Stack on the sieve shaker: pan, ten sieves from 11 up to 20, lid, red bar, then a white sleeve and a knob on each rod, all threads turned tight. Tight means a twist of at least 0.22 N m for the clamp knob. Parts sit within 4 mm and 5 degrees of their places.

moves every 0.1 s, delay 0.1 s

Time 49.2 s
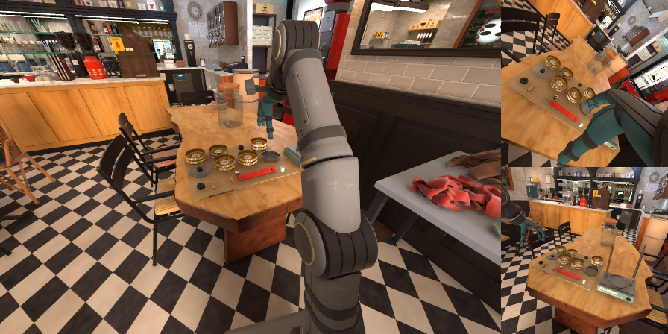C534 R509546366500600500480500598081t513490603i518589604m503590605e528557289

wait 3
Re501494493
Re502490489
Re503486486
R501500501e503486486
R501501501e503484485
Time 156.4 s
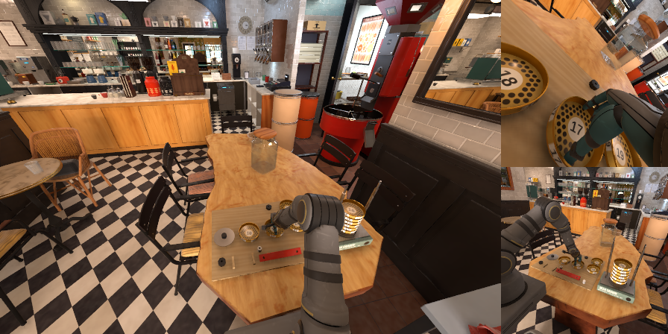C534 R529686393500600500498500600052t505493603i515579607m505537562e538576317

R533451481500504500500
R542454476500506500500
R547457473500508500500
R549459472499509500500
R550459472499509500500
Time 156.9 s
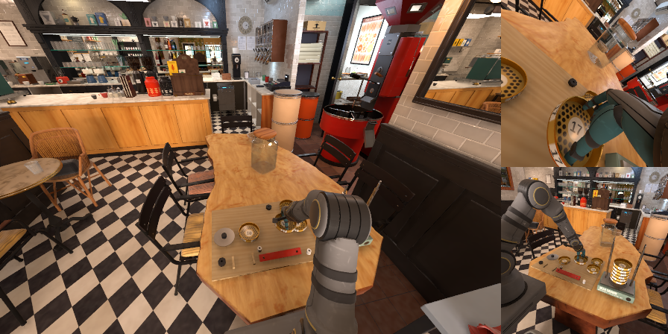C534 R542668385500600501504499600052t505493603i515579607m505537562e541565304

R550459472499509500500
R550459472499507500500
R550460472
R550461472
R550462472500499500500
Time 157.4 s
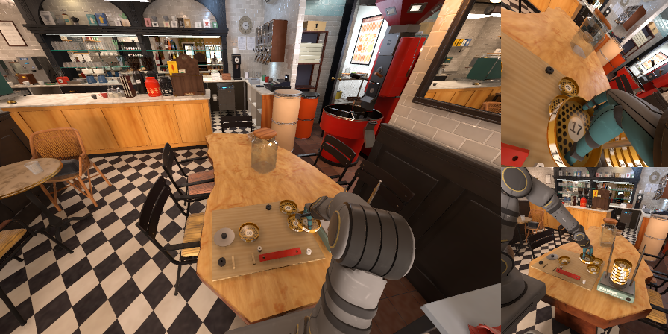C534 R562651374500600500515500599052t505493603i515579607m505537562e541557288

R552466471500496500500
R554471471500493500500
R559480475500491500500
R563487482500490500500e521507512
R565494496500490500500
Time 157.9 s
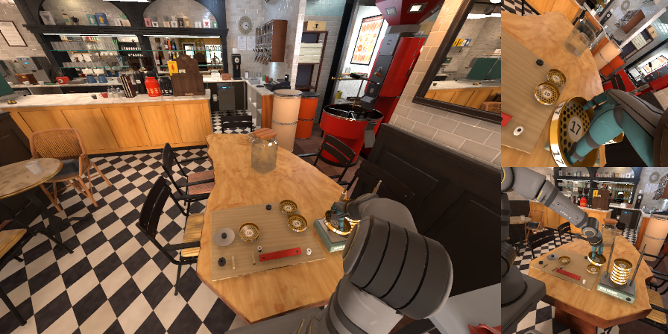C534 R587637361499600501507500600052t505493603i515579607m505537562e545556281

R563497511499491499500
R556499529499493499500
R546500544500495499500
R530500555
R515500560
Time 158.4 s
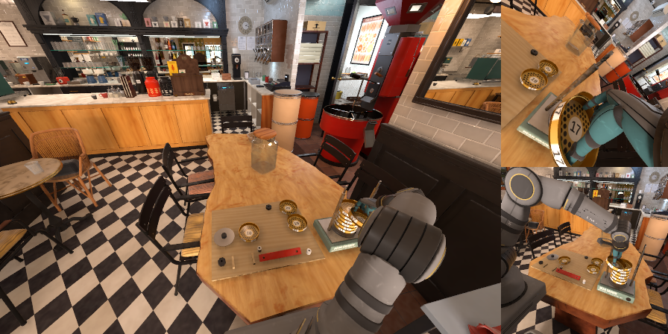C534 R612636369500600499495500600052t505493603i515579607m505537562e560567297

R503501552
R497501540501500500500
R495501523
hold
hold
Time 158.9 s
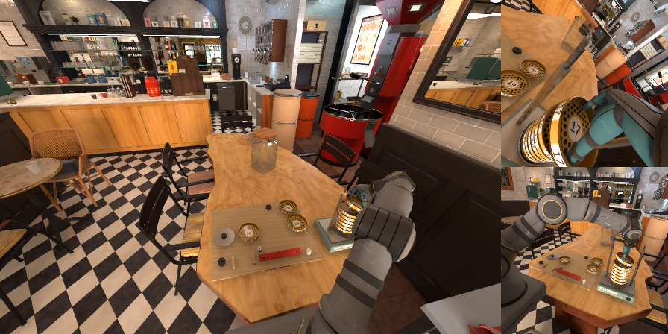C534 R613636386499600500495500600052t505493603i515579607m505537562e564576305

hold
hold
hold
R498502502502500492500
R496506502505500485500
R494508503506500479500
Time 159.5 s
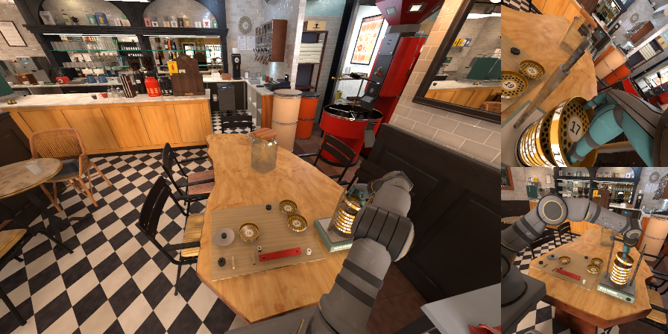C534 R613637387504600501495499600052t505493603i515578607m505537562e562574305

R495508501506500479500
R497507501504500485500
R498507500502500492500
R500507500501500497500
R500506500
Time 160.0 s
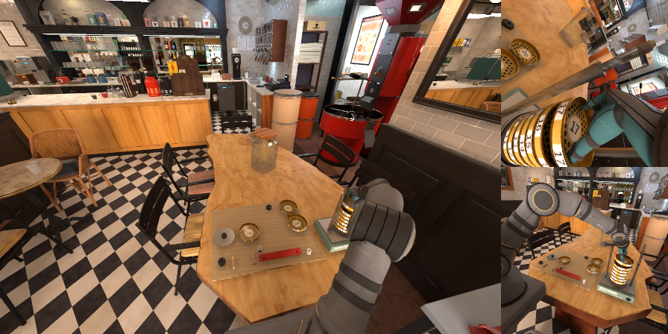C534 R612641388526596508494493600052t505493603i515578607m505537562e558569302

R500506500
R499505500
hold
R499501499
hold
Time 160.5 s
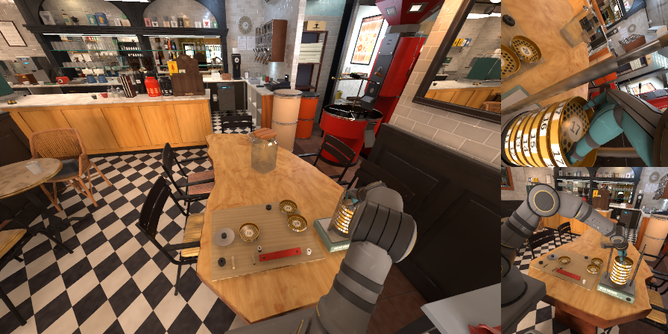C534 R612643388526596509494493600052t505493603i515579607m505537562e559569302

hold
hold
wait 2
Rt508505501i498500498
R500499500
Ri498499499
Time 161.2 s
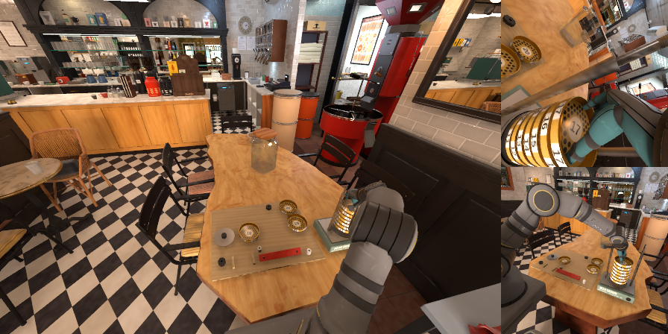C534 R612643388526596509494493600050t510495604i514579605m505537562e559569302

R500497501t503505500
R500488500t501507501i500492501
R500478497t501518501i501481500m500500498
R502469484t501526500i501474498m500500497
R503469468t500497499i499507499m500500501
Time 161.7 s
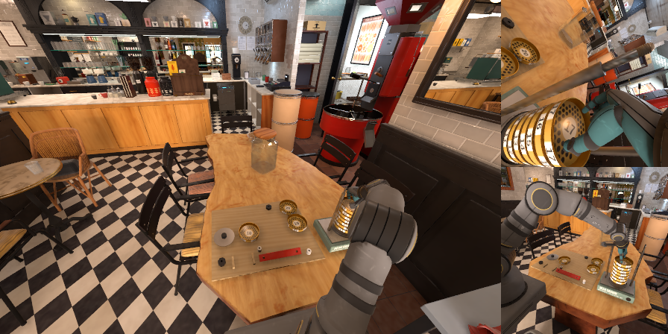C534 R612637386526596509494493600024t513513606i514561606m505537561e557567300

R498478451499501501500m500500502
R488491444499502502500m500500502
R472503447499504503500
R459511456499505504500
R448518471498506504500
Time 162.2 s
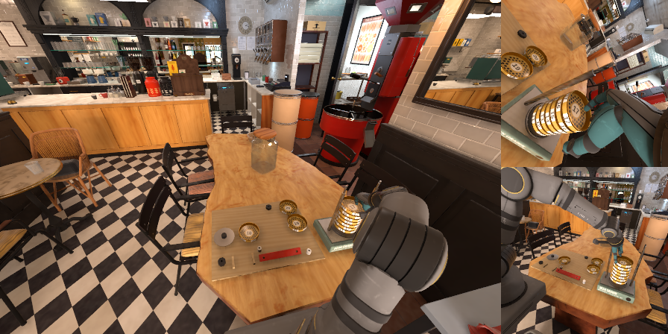C534 R608632367525597508497493600043t513502604i512577605m505537562e551559288

R443523485498507504500
R440527500498507504500
R440528510498507505500
R441528515498506505500
R441528517499505505500
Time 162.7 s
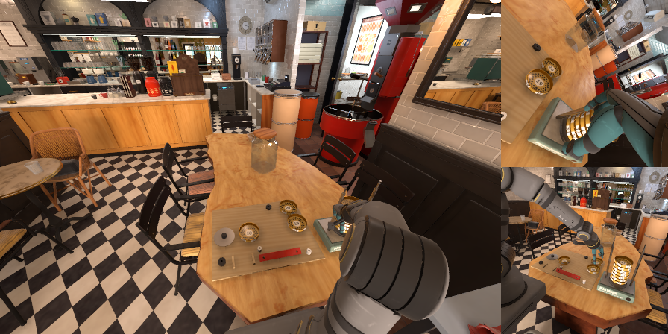C534 R583642364520598504507495600043t513501604i512577605m505537562e541554280

R442527517499504505500
R441527517500502505500
R442527517499500505500
R441527517499498505500
R441527517499495505500
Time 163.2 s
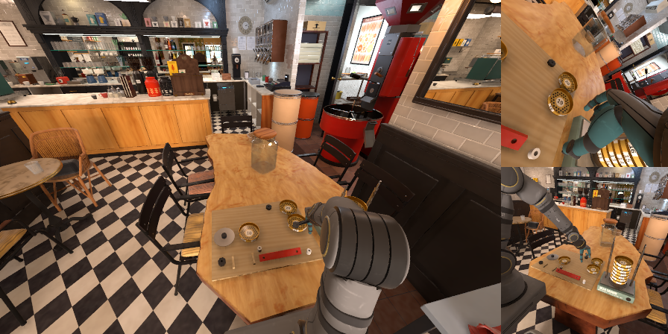C534 R558654370513599501511497599043t513501604i512577605m505537562e536556286

R441526517500494505500
R442527517500492505500
R441527517499491505500
R441527517499491504500
R441526517499491504500
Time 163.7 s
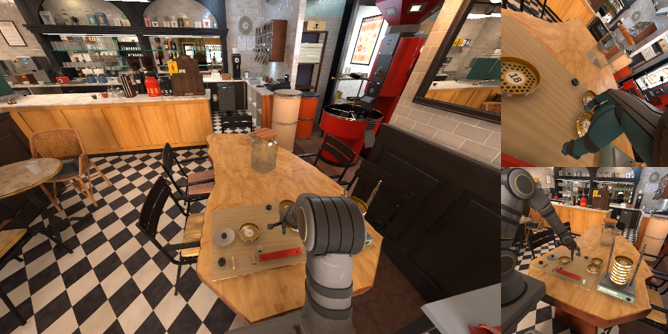C534 R531667378505600501500499600043t513501604i512577605m505537562e530562300

R441526517500492504500
R442527517500493504500
R442526516500495503500
R446525515499496502500
R456522512
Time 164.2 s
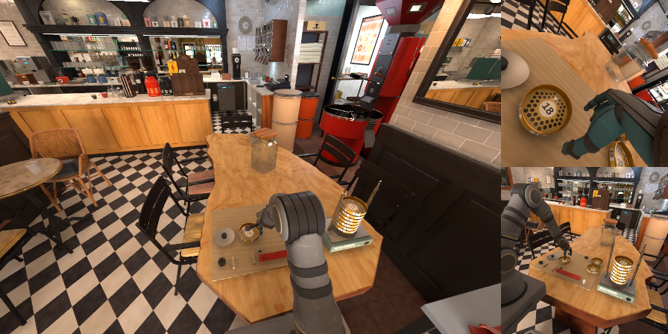C534 R508678384501600500491500600043t513501604i512577605m505537562e523569309

R469518509500499501500
R484511505
hold
R499500501
hold
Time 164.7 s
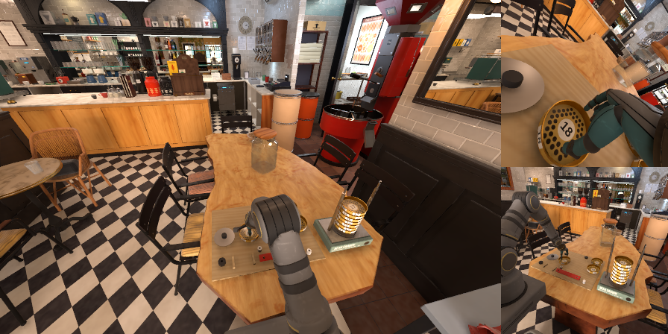C534 R497684387500600500490500599043t513501604i512577605m505537562e513576313

hold
R500507500
R499515499
R500520499
R500517500
R501511500
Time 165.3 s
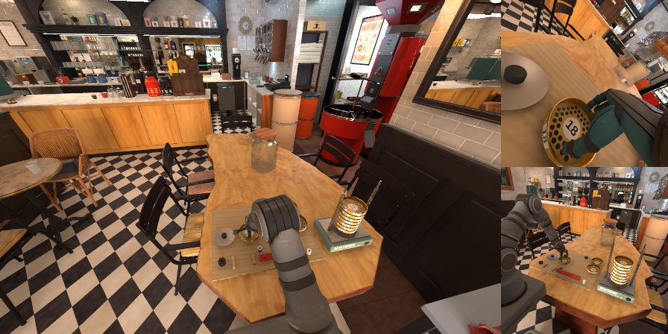C534 R497688387500600500490500599043t513501604i512577605m505537562e514578316

R500505500
hold
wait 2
Rt499495500i505503501
Rt498488499i506512498
Rt498488498i505513497
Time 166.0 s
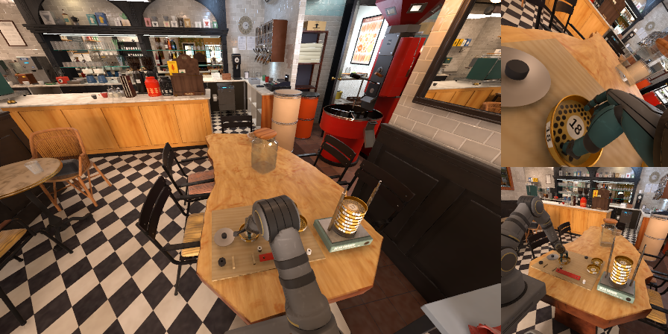C534 R497690387500600500490500599047t512498604i515580606m505537562e514580317

Rt498490498i503514496
Rt497483493i504517494
Rt495481492
Rt493475488i503517494
Rt493476487i501517494
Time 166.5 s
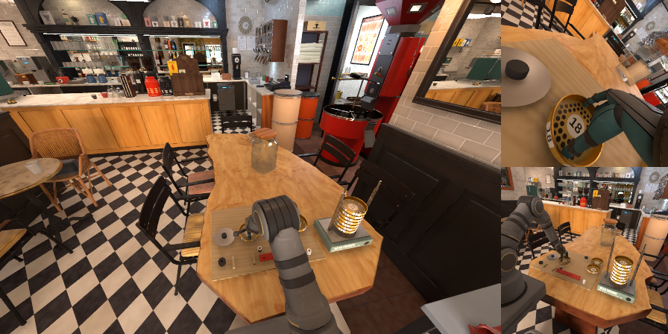C534 R497690387500600500490500599051t510496605i519582605m505537562e514580317

Rt493477487i499517494
Rt495477487i498518494
hold
hold
hold
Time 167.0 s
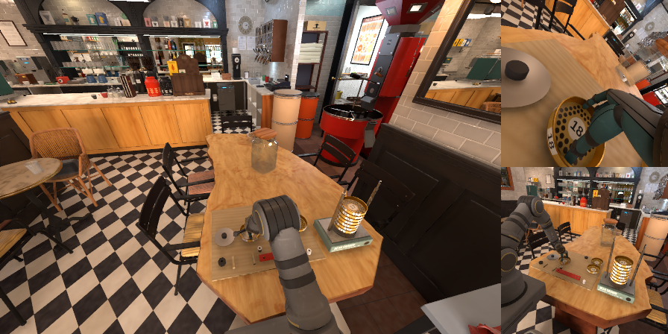C534 R497690387500600500490500599051t504494603i517578606m505537562e514580317

hold
hold
R502501500
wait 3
R502489500
R504476499
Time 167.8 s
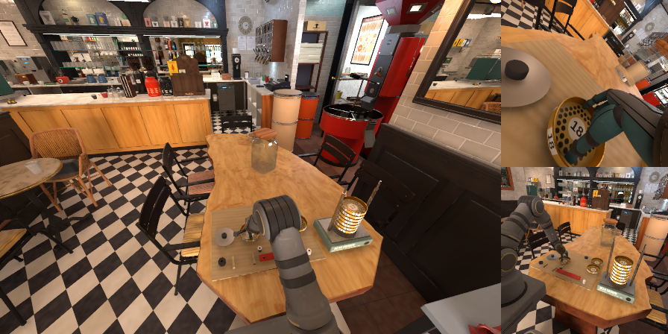C534 R497690387500600500490500599051t504494603i516578606m505537562e515579317

R513461497
R526453493
R542454488500501500500
R552459485
R557464483
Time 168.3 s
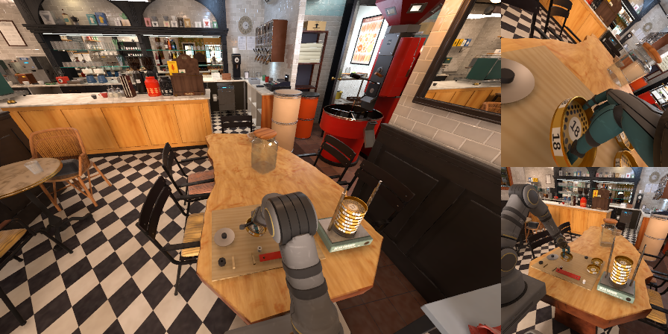C534 R509673384500600500490500600051t504493603i516578606m505537562e522567307

R559466483
R559466482
R559466482500501500500
R559466482
R559466483499501500500e517488465
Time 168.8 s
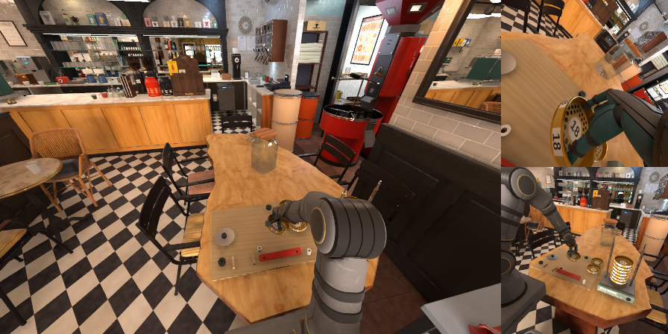C534 R533658376500600501491499600051t504493603i516578606m505537562e539558293

R559466483499501500500
R558466483
R559466483500501500500
R559466483
R559466483500501500500
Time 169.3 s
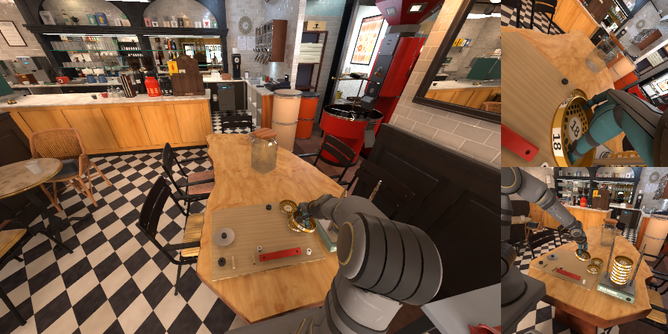C534 R558644369500600500492500600051t504493603i516578606m505537562e541555281

R559468482
R561471482499501500500
R562476482
R564483483
R566489487500501500500
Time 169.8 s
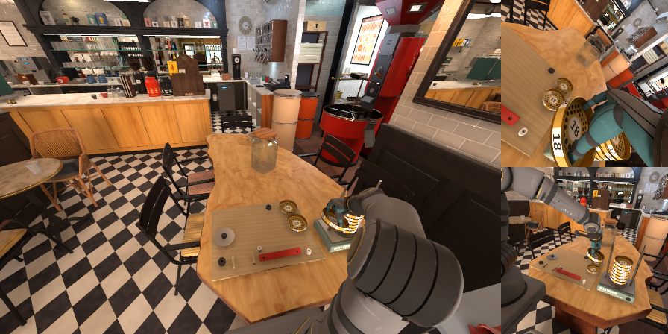C534 R584632361500600500493500600051t504493603i516578606m505537562e544555279

R567494497
R565497510
R557499528500501499500
R547500544
R530500556
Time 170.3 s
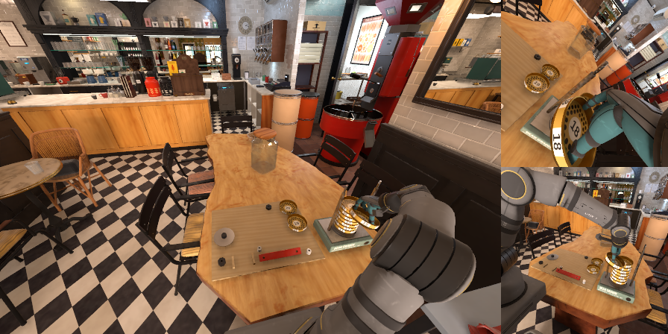C534 R610631366500600500494500600051t504493603i516578606m505537562e561563288

R515500561
R503501554
R497501541
R496501524
hold
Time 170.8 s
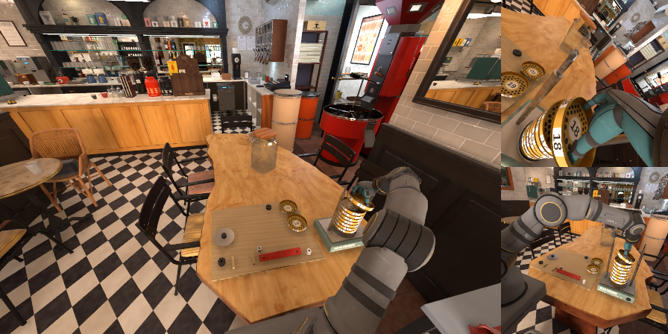C534 R614632386500600499494501600051t504493603i516578606m505537562e567575302

R498499503
hold
hold
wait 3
R499498501
hold
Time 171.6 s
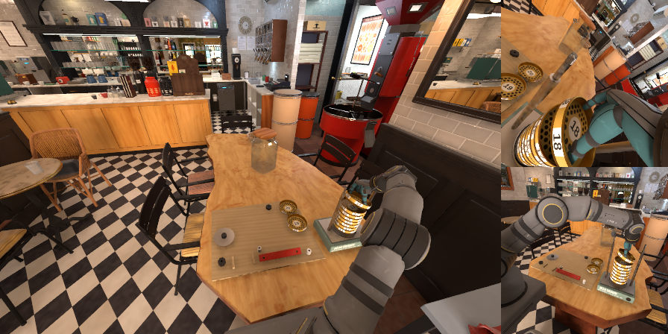C534 R614632387500600500494500600051t504493603i516578606m505537562e567575302

hold
R499499500
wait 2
R498500500501500496500
R497502500503500492500
R495503500504500488500
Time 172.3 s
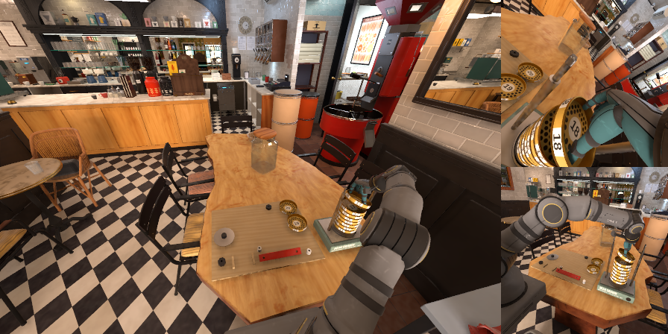C534 R613631387501600500495500600051t504493603i516578606m505537562e567575302

R495504500505500487500
R495503500505500487500
R496503500505500487500
R496503500505500487500
R497503501504500487500
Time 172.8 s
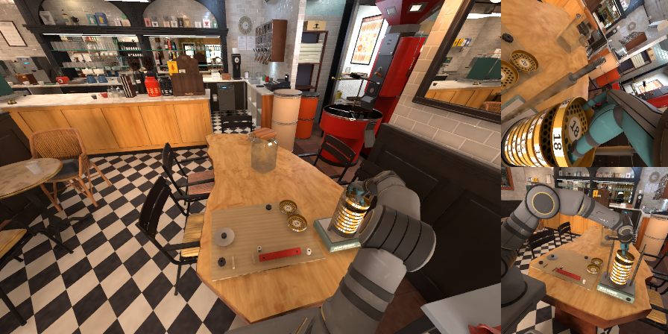C534 R612633387521597508494493600051t505493603i516578606m505537562e561568297

R497505501503500491500
R499506501
R499505500
R500503500
R499503500
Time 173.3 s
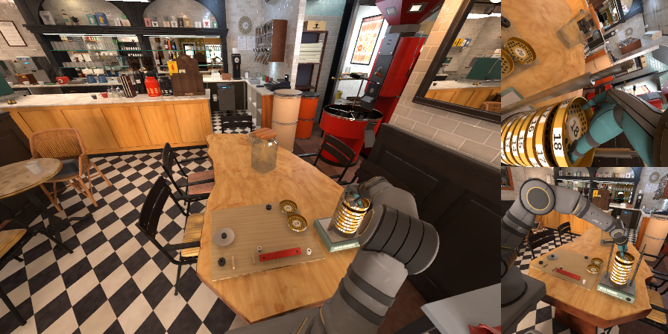C534 R612636388530595511493490599051t505493603i516578606m505537562e560567296

R500504500
R500506500
R500505499
hold
R500501499
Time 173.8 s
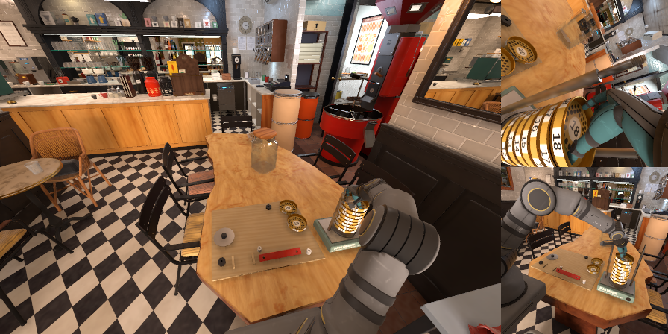C534 R612638388530595511493490599051t504493603i516578606m505537562e561567296

hold
R500501500
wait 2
R500500500t509503502i497500499
hold
R500499500t508504501
R500497500t503504500
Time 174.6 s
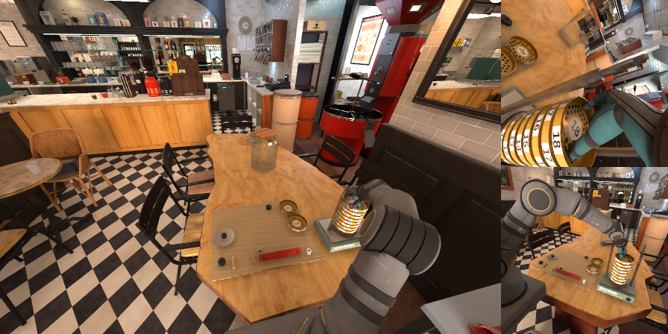C534 R612638387530595511493490599050t511495605i513578605m505537562e561567296

R500489500t502504500
R500478498t501501500i500499500
R502469485t500512501i500487500m500500499
R503468469500501500500t500502500i499500500m500499500
R499478453499503502500i500503500m500499500
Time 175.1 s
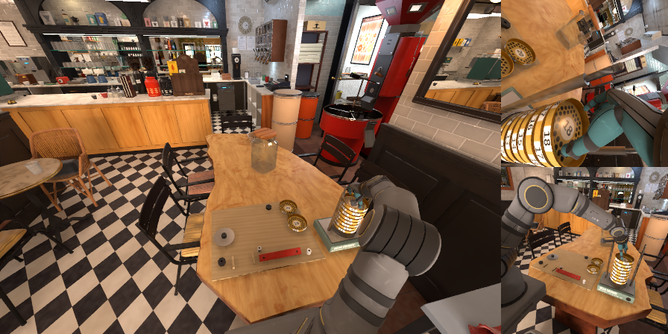C534 R612630385530595511493490599039t513503605i513571605m505537562e558563292

R489491446499504503500m500500501
R475506448498507505500m500501500
R463517456498510505500
R454528470498512506500
R451535483498513507500
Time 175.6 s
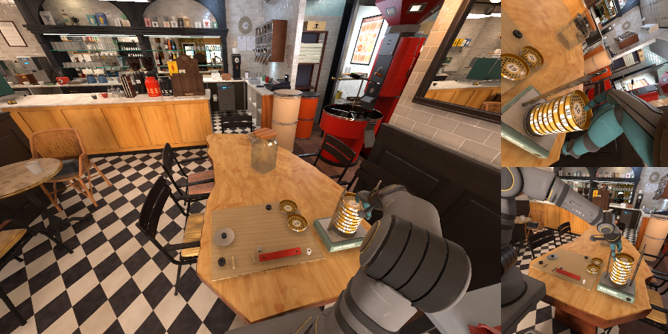C534 R604630364527596508503491600044t513501605i513578605m505537562e545555279

R451540497498512508500
R452541508498510508500
R455542519499506508500
R458542527499503507500
R465542535499499507500
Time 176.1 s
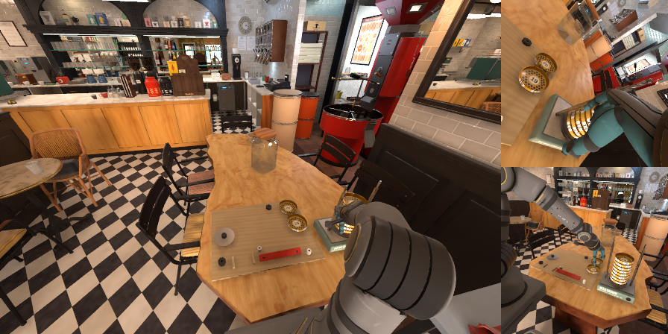C534 R585645364518598502518494598044t513501605i513578605m505537562e543555281

R470541541499496507500
R475541544499493507500
R478541546499492507500
R479541547499491507500
R479541547499492506500
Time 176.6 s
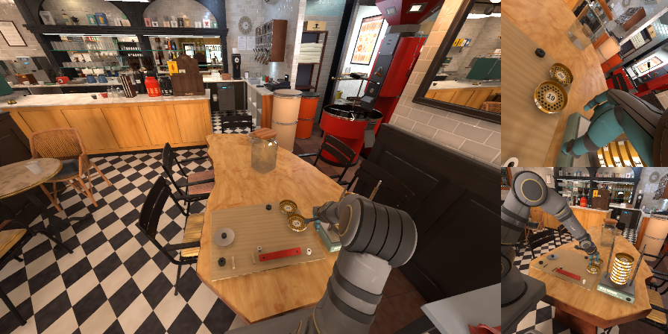C534 R571665382507600501512499599044t513501605i513578605m505537562e552567302

R479540546500494505500
R480539543500496504500
R484533535
R489525525
R494514514
